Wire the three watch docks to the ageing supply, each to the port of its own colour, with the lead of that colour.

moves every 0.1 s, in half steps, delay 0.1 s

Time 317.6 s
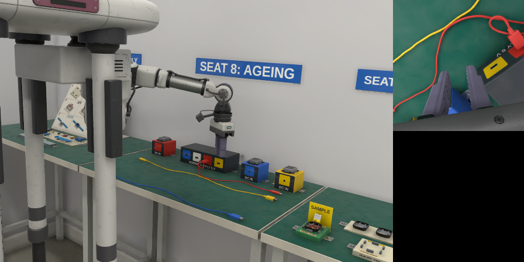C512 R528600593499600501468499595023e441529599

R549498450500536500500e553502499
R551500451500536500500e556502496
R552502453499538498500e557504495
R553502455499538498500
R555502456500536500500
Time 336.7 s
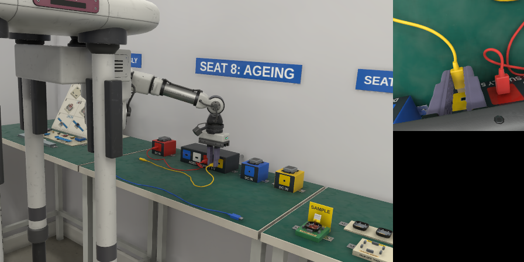C512 R520613603500600500421500562016e433532599

R507504515501502502500
R508502514
R510500512
R510500512
R512500511
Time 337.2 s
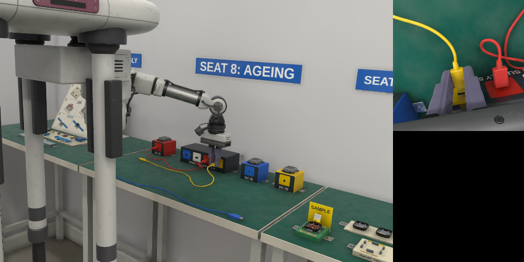C512 R522613607499600500422499563016e436533600

R511500514
R514500517
R515500519e510496500
hold
hold
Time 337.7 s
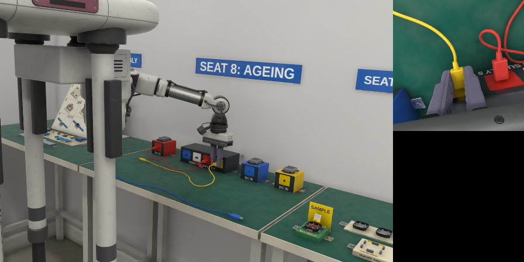C512 R524613608497600499422499562016e438533600

R505500506
R499500498
R497500497
hold
hold
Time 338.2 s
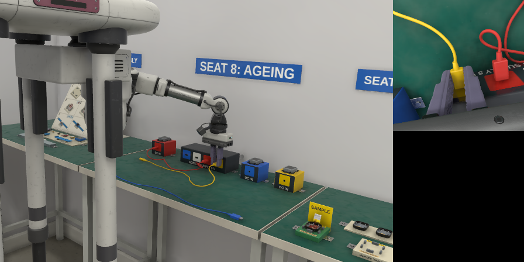C512 R524613608499600501422499563016e437533600

R499498498500500500514
hold
hold
hold
hold
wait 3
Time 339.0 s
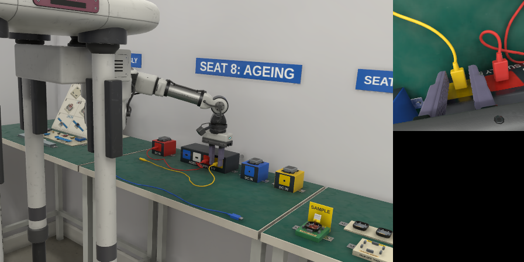C512 R523613608499600501422499563030e436533600

hold
hold
R497474497500496500500
R493446495500492500500
R488432494500482500500e484458490
R480436498500470500493e480456488
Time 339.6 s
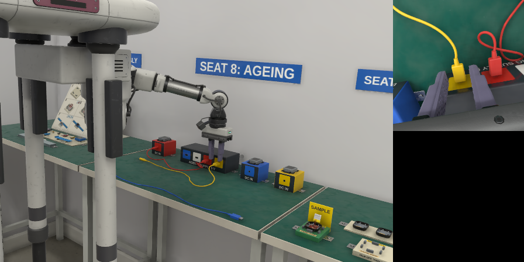C512 R522604607499600501418499557030e434528599

R463450509498462501500e464464488
R447466520498462501500e450474486
R437484527499462498500e442482485
R434494527499462498500
R433500528500462500500
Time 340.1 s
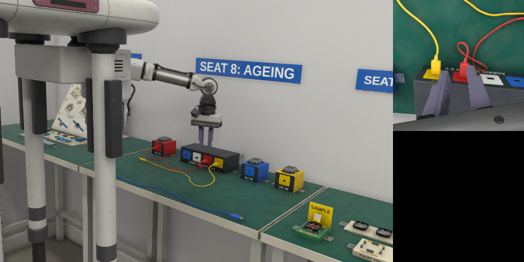C512 R509596612500600500404500527023e422521595

R434502530500462500500
R434502530500464500500e443512487
R433500528498464501500e444522488
R431500530498462501500e446514484
R434502530500462500500e450500479
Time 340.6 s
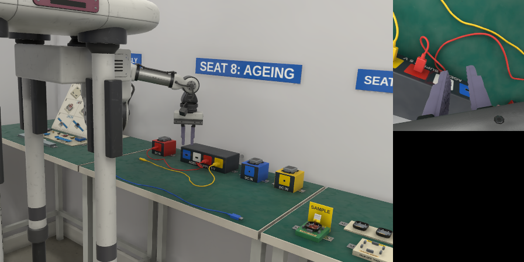C512 R492596619499600500400499493023e407524591

R433504528500462500500e453496476
R433506528500462500500e456496477
R434508530500462500500e458498477
R434510530500462500500e462500479
R434512527500462500500e461502477
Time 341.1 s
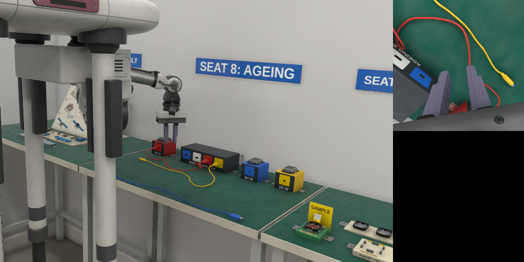C512 R474598626500600500408500460023e396523585

R434514527500464500500e464502478
R434518527500464500500e468504479
R434520527500462500500e469508481
R436522526500462500500e473506483
R440522525500466500500
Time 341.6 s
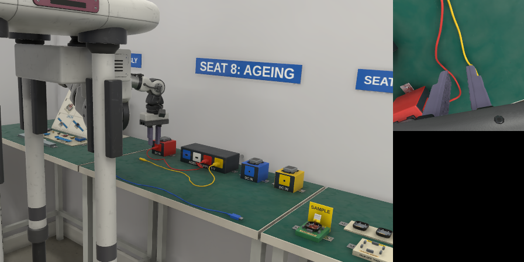C512 R458603633500600500427500432023e387525580

R449522520500474500500
R461518516500482500500
R479510509
hold
R497500500500500500500
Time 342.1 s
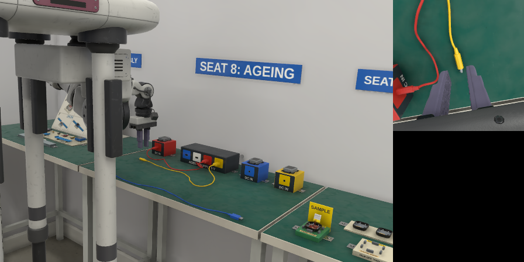C512 R449606636500600500437500422023e384527578

R500500500
R500504500
R500518500
R500536500500498500500
R500546500e505518509
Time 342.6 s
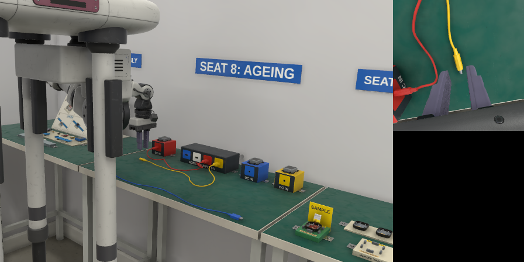C512 R449610636500600500437500422023e384529578

R501548502
R498542501
R500534500
R500526500
R501518502
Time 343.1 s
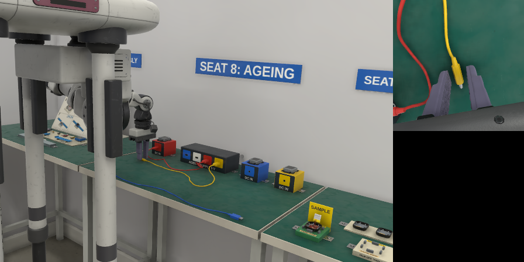C512 R449620636500600500438500422023e384534580

hold
R500502500
R500502500500500500477
hold
hold
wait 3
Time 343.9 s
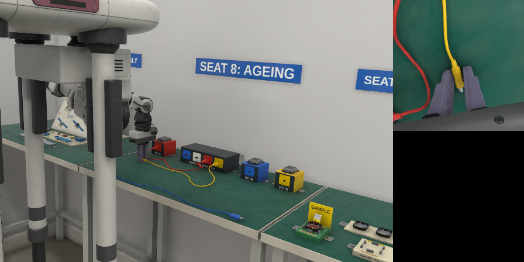C512 R449621636500600500438500422010e384534580

hold
hold
R500470500500506500500
R502436499500512500500e500462490
R502404496500520500500e497448484
R510396490500528500500e499450483
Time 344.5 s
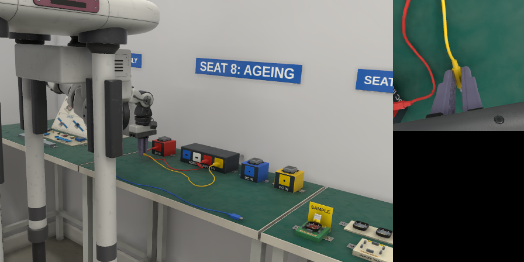C512 R449610636500600500432500427009e384528578

R533414468500532500500e504458489
R560442447500532500500e514468499
R578472432500534500500e523478510
R585492427500534500500e525488516
R585500424500532500500e532498523
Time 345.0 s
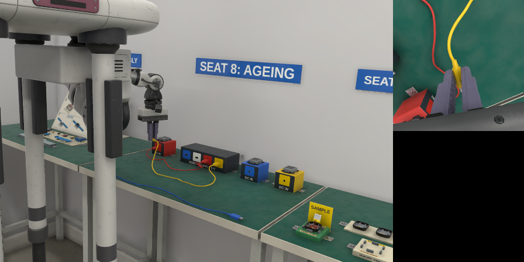C512 R464596623500600501413500450009e388520578

R587502423498532501500e533526535
R587502423497532500500e539532538
R587502423499532498500e547518536
R585500424500532500500e559502535
R587500423500532500500e567500536
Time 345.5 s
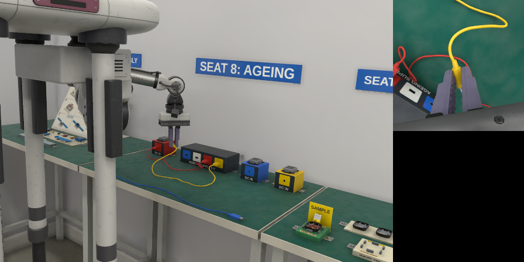C512 R487596604500600500403500477009e399524587

R589500426500532500500e574498535
R592500429499532498500e583498533
R593500433499532498500
R595502436500532500500
R598504439500534500500
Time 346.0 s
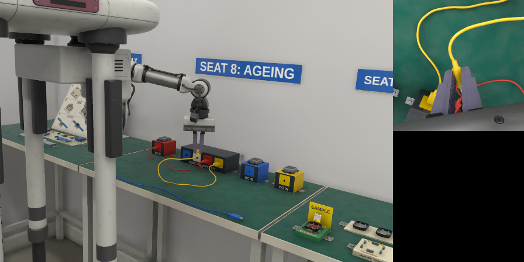C512 R513597584500600500400500508009e422524596

R600504443500534500500e609506517
R602502448499532498500e610506509
R605502452500532497500e612508502
R604504454500532497500e614516495
R606504456502532499500e614516488
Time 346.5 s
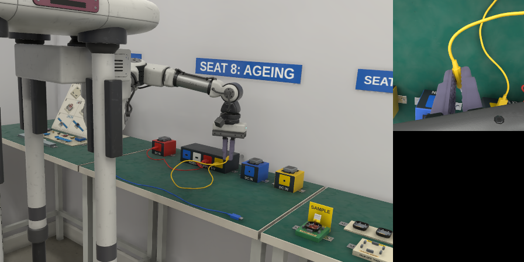C512 R540598571500600500407500537009e451527598

R605512462500532500500e609518482
R603524468500532500500
R591544486500532497500
R577562503500528497500
R554562516500518497500
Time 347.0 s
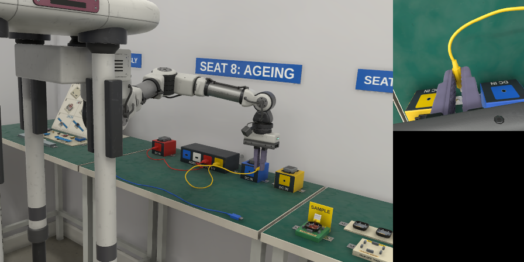C512 R562606567500600500419500559009e476536593

R532550518502508499500
R513526513e510512497
Re502496499
R500500500
hold
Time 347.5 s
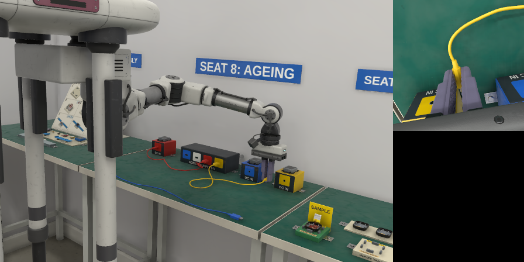C512 R566613569500600501422500562009e480539592

hold
hold
R512498493498500501500
R526500481
R537502473497500503500
R539502471
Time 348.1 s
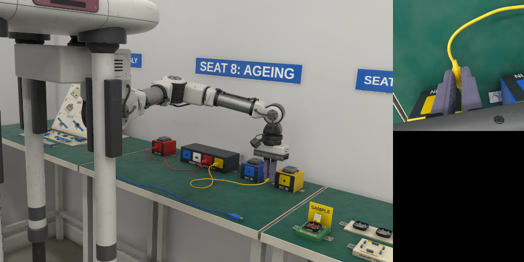C512 R569613566499600500422500562009e485541589

R536500478500500503500
R528502487
R517502496
R508500504
R504498505
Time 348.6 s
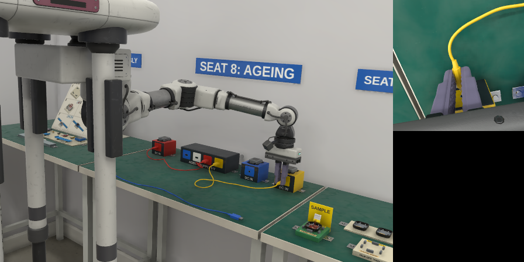C512 R576614563498600499422499562009e491542585

R504500505
R505500506
R508500509
R509500511e505498496
R511500514e506496495
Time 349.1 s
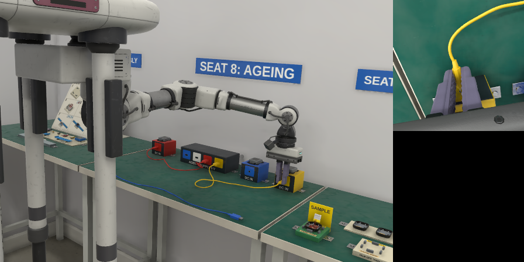C512 R578613564497600499422499562009e492542585

R514500517e506498495
R516500520e506500495
R513500516500500497500
hold
R505500506
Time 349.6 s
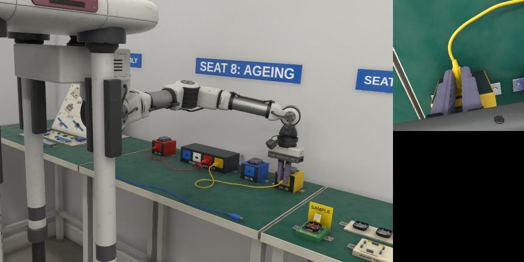C512 R579614566496600498422498562009e493543584

R499500498
R496500495
hold
hold
R497498497500500503514
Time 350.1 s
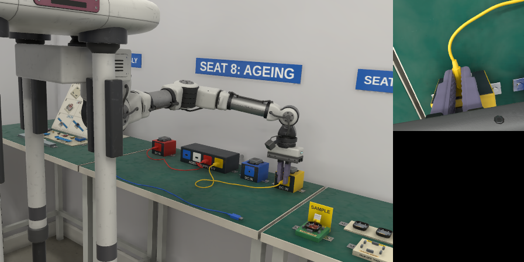C512 R579614566498600499422499562009e492542585

hold
hold
hold
hold
hold
